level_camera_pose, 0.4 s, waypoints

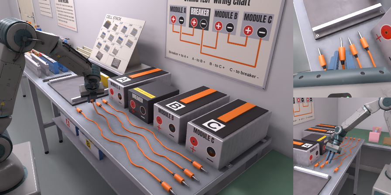R -285 545 1118, -21 82 54, 93 -1 37, 17. Camera 1451, 0 43 90, 100 0 0
R429636529479582554593499537017

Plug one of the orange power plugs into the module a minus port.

R436630527507582557599499488000
